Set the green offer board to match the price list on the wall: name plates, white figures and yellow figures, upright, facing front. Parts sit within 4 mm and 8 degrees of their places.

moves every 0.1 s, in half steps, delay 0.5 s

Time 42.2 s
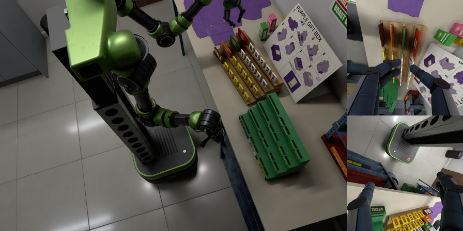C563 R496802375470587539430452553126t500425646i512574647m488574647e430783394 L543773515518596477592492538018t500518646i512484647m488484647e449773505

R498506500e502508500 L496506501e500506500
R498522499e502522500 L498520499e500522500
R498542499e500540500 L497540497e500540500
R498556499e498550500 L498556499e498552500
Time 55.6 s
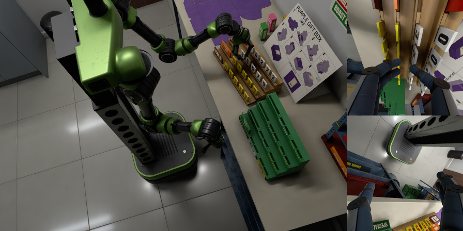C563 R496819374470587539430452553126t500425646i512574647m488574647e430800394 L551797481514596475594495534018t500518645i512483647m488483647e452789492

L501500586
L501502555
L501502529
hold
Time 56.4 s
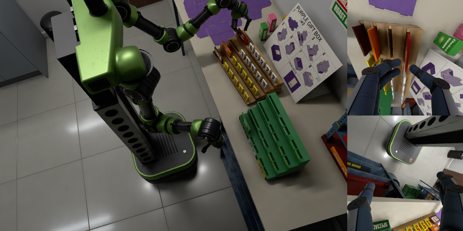C563 R496819374470587539430452553126t500425646i512574647m488574647e430800394 L554794519517596477592493538018t500518645i512483647m488483647e456786507

hold
L497500497
hold
hold
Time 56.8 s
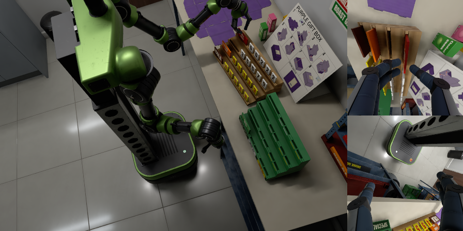C563 R496819374470587539430452553126t500425646i512574647m488574647e430800394 L554794520517596477592492538018t500518645i512483647m488483647e456786508

L498498500
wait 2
L498516500
L499532502
L499544502
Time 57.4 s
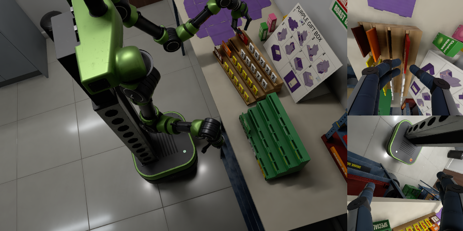C563 R496819374470587539430452553126t500425646i512574647m488574647e430800394 L554794520517596477592492538018t500518645i512483647m488483647e456786507

L500538502
L498526500
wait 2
Lt500496500i500505500m500505500
Lt500495500i500506500m500506500
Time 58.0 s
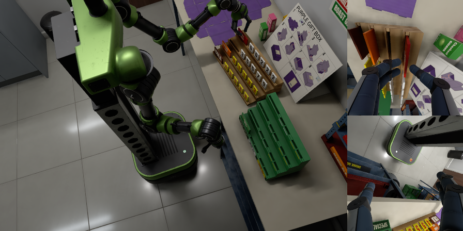C563 R496819374470587539430452553126t500425646i512574647m488574647e430800394 L554798520517596477592492538018t500518645i512483647m488483647e454787507

L498500500t500495500i500506500m500506500
Lt500495500i500506500m500506500
Lt500495500i500506500m500506500
Lt500495500i500506500m500506500
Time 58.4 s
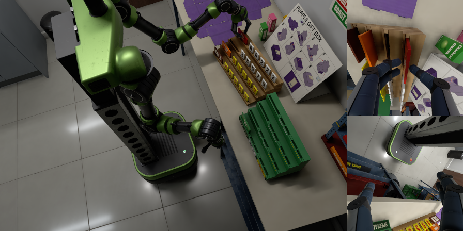C563 R496819374470587539430452553126t500425646i512574647m488574647e430800394 L554802520517596477592492538018t500518645i512483647m488483647e453787507

Lt500497498i500503498m500503498
Lt500492495i500506496m500506496
Lt500487493i500510495m500510495
Lt500486493i500510495m500510495
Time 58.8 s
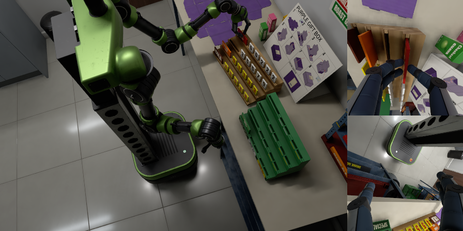C563 R496819374470587539430452553126t500425646i512574647m488574647e430800394 L554802520517596477592492538006t500512646i512489647m488490647e453787507

Lt500488494
hold
Lt500488495
Li500510496
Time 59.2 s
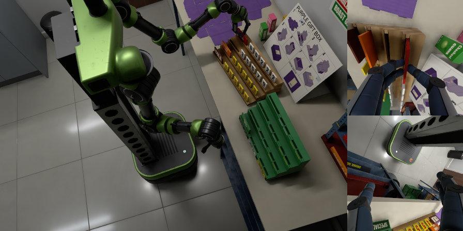C563 R496819374470587539430452553126t500425646i512574647m488574647e430800394 L554802520517596477592492538002t500511645i512492647m488492647e453787507

L498494499
L498474499
L497452497
L494436485
L491434465
L487444429498502500500
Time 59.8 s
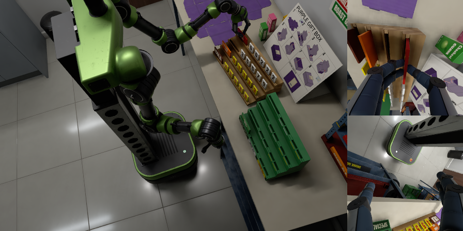C563 R496819374470587539430452553126t500425646i512574647m488574647e430800394 L554802520517596477592492538001t500510644i512492646m488492646e453787507

L483456397
L479474373499504502500
L478486361499504502500
L479496357497506503500
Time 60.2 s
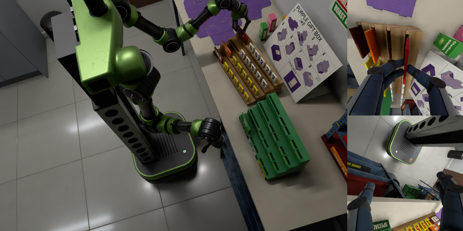C563 R496819374470587539430452553126t500425646i512574647m488574647e430800394 L554795519517596477592492538001t500510644i512492646m488492646e455786507

L479500357495506503500
L482504358495506503500
L485504357495506503500
L491504356497506503500
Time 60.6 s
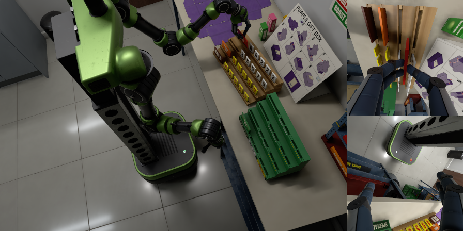C563 R496819374470587539430452553126t500425646i512574647m488574647e430800394 L551788502516596477593493536001t500510644i512492646m488492646e456786502

L496504357497506505500
L499504356497508505500
L504506357495508505500
L508506356
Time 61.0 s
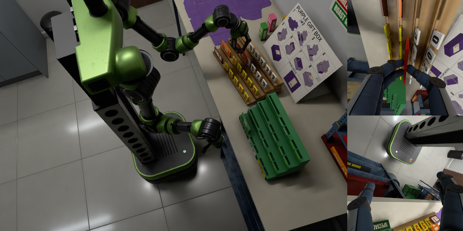C563 R496819374470587539430452553126t500425646i512574647m488574647e430800394 L548788478514596474594495534001t500510644i512492646m488492646e454787493

L513508359495506503500
L516508358
L519508359497506503500
L521508359
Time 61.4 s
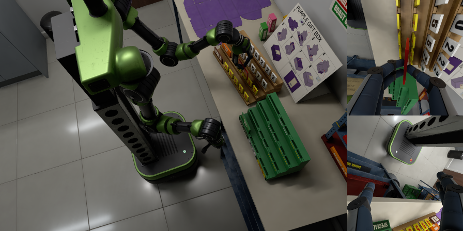C563 R496819374470587539430452553126t500425646i512574647m488574647e430800394 L547790453510596472595499530001t500510644i512492646m488492646e455786483

L522508363496504501500
L521512369496504501500
L520514382
L516516405
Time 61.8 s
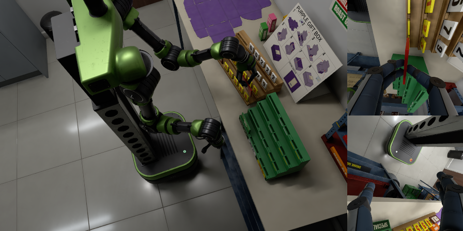C563 R496819374470587539430452553126t500425646i512574647m488574647e430800394 L549791429507595470596501527001t500510644i512492646m488492646e459781473

L510516434
L504512464
hold
hold
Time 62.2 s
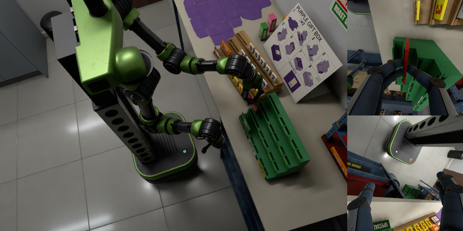C563 R496819374470587539430452553126t500425646i512574647m488574647e430800394 L553793406505595469597503524001t500510644i512492646m488492646e464773462

hold
hold
Lt500489495i500511495m500510495
hold
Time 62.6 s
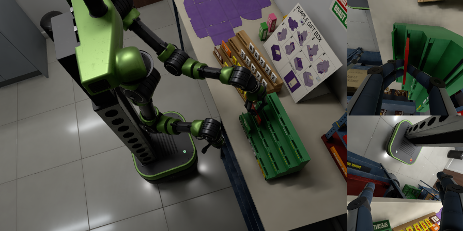C563 R496819374470587539430452553126t500425646i512574647m488574647e430800394 L555796394505595468597503524001t500510644i512492646m488492646e466767455

hold
hold
L497498503
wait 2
L497504503501502498500
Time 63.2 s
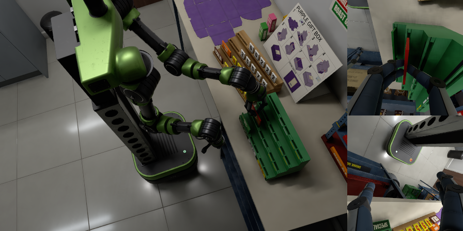C563 R496819374470587539430452553126t500425646i512574647m488574647e430800394 L555796394505595468597503524001t500510644i512492646m488492646e466767455

L497510505503502495500
L497516505
L497516503
L495516505
L496514507
L496510507502500500500
L497510503504500499500
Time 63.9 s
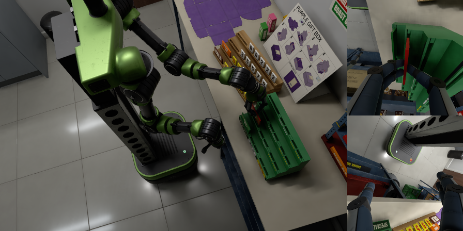C563 R496819374470587539430452553126t500425646i512574647m488574647e430800394 L554797395506595469597502523001t500510644i512492646m488492646e465768455

L498514499508500498500
L497518495508500498500
L497514497506500499500
L498506499504500499500
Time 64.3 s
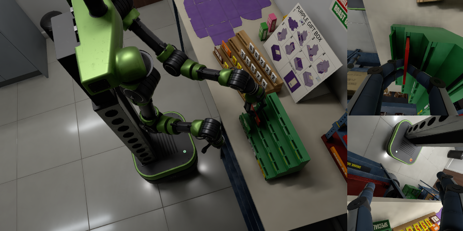C563 R496819374470587539430452553126t500425646i512574647m488574647e430800394 L554800395506595469597501523001t500510644i512492646m488492646e464769456

L498500500
hold
hold
Lt500494498i500506498m500505498
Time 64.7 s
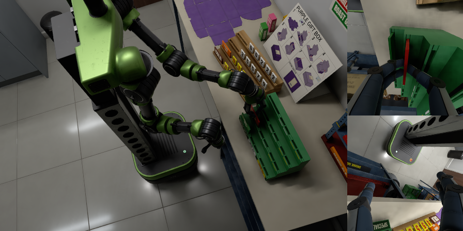C563 R496819374470587539430452553126t500425646i512574647m488574647e430800394 L554802395507596472597500523001t500510644i512492646m488492646e464769455

L496498501t500501500i500501500m500501500
L496494501t500502500i500499500m500499500
L496488501t500503500i500497500m500497500
L496472501t500502500i500496500m500496500
L495456505t500499500i500500499m500500499
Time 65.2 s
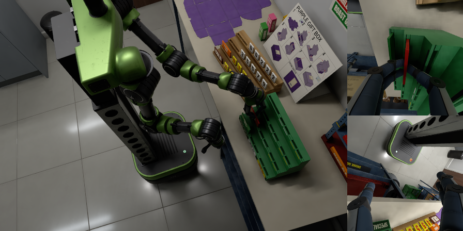C563 R496819374470587539430452553126t500425646i512574647m488574647e430800394 L554804395507596474597499523002t500510645i512492647m488492646e464769454

L489456523t500504500i500494500m500495500
L481470548m500495500
L471492581500498500500
L461508609m500497500
L455520628500496498500t500501501
